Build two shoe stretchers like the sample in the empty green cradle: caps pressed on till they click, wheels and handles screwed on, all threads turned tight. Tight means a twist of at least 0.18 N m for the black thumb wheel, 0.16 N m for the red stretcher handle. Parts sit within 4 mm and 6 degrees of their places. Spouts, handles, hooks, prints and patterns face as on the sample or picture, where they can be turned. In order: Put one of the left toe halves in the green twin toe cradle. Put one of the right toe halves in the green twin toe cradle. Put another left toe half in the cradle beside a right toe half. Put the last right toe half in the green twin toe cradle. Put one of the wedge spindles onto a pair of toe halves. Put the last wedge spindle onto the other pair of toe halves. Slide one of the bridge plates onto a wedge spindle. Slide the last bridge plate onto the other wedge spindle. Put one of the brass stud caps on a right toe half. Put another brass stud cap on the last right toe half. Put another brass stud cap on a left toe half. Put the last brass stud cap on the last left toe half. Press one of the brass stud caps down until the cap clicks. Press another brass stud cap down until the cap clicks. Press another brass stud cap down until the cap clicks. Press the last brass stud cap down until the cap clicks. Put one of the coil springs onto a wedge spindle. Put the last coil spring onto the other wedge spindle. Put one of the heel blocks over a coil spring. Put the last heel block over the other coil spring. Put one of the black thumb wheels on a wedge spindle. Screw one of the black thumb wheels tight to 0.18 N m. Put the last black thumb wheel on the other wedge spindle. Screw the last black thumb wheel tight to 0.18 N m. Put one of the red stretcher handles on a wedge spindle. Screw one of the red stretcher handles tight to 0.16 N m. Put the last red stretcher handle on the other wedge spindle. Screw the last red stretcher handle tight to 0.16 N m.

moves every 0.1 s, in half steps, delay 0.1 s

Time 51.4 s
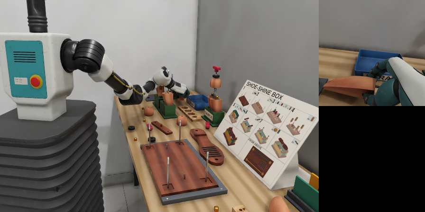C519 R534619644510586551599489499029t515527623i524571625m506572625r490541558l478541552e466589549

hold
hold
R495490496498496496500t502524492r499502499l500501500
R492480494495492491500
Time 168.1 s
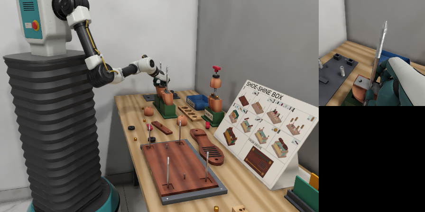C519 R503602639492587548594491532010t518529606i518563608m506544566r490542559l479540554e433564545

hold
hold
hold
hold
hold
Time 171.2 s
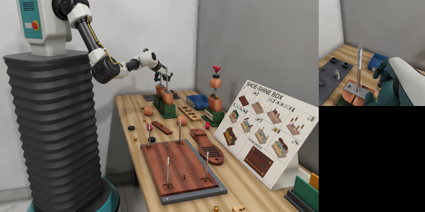C519 R506591632492587548594491532019t517523607i517571607m506544574r490540566l479539560e442555533

Rt501495508i500508510m499501511
Rt501483516i501521517m499510532
Rt501473515i503529513m499539546
Rt500471507i506523505m501559536
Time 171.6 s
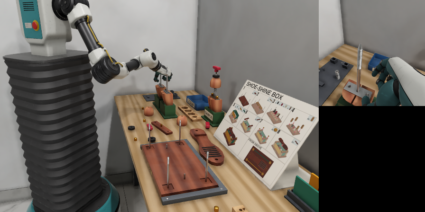C519 R506591632492587548594491532041t518512620i517588623m505548598r490540566l479539560e442555533

Rt498483501i505512500m501551517
Ri504504500m501524502
Rt498497500m501509500
Rm500503500
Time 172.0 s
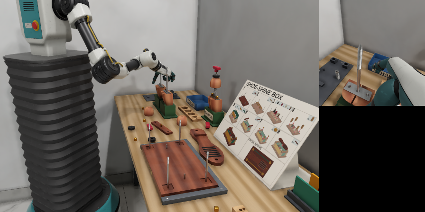C519 R506591632492587548594491532096t516489623i523605625m506604625r490540566l479539560e442555533

hold
hold
R490496497t499514502i500488501m500489500
R478496493500498500500t499516502m500488500
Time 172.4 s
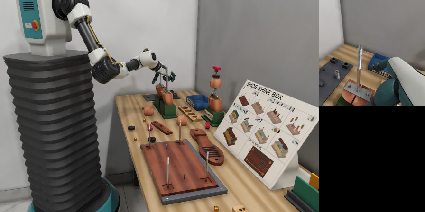C519 R505591632492587548594491532096t515490623i524601626m506603626r490540566l479539560e442555532

R462496487t500513501i500490500m500489500
R450494483498496499500i500492499m500489500
R442494479i500491499m500488499
R438494478498496499500t500502498i500490500m500488500
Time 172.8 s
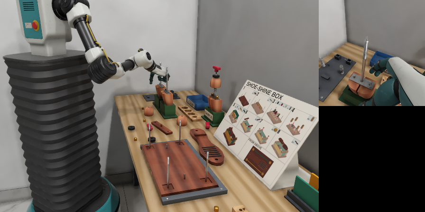C519 R496591628491588547594491534067t515504625i524586625m506587625r490540566l479539560e438553526

R436494477497496500500t500509499i500488500m500488500
R438494478497496500500t500511500i500488500m500488500
R439496480498496499500t500512500i500488500m500488500
R437496480498494499500t500511500i500495500m500495500
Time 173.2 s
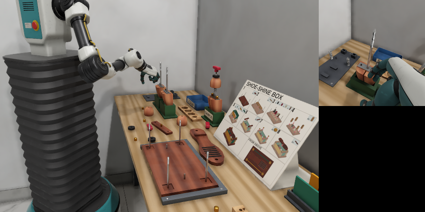C519 R482590622491588546593491536042t515515624i524572625m506572625r490540566l479539560e430551518

R438496481497494500500t500510500i500496500m500496500
R440498485497492500500t499500500
R454506499493482505500t500503499i500495499m500495499r500501499l500500499
R473514517491472508500t500501500i500499500m500499500r500501500l501500500
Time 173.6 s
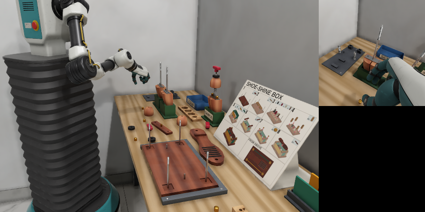C519 R470590619487590542590493544031t515521624i524567625m506567625r490540566l479539559e421551514

R508514535489472507500t500506499i500498499m500499499l500500499
R536514544489476507500t500503500i500501500m500501500r500500501l500500501
R542516549489476504500i500499500m500499500
R532520549487474500500t500505499i500498500m500497500r500500498l500500499
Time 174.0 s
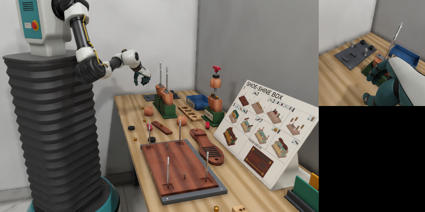C519 R475594626475592532580501561026t515526624i524566625m506566625r490540566l478539560e432554523

R504530539485472493500t500501500i500501500m501500500r500499500l501500500
R478540524486470486500t500500501m500502501
R469550503487472484500r500500501
R474554487490478484500
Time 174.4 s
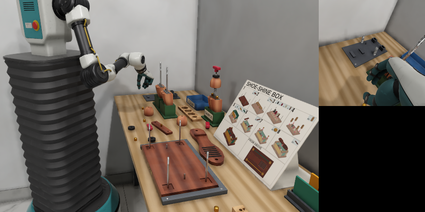C519 R473603631477596517565502576025t515527624i524567625m506567626r490540566l479539560e426563536

R491558483491482485500
R504558485494484488500
R513556487496486489500
R514554488495486491500
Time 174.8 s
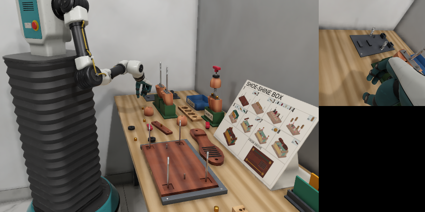C519 R473616627485598510555500583025t515527625i524567625m506567626r490540566l479539560e421565537

R511538493495490493500
R508524496498494496500
hold
R502500501
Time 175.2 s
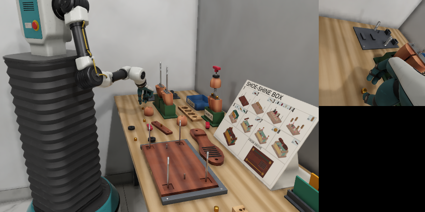C519 R476623625487599507551500586025t515527625i524567625m506567626r490540566l479539560e422565538

R499498502
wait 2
R499504502
R499514502498500499500
R499526504
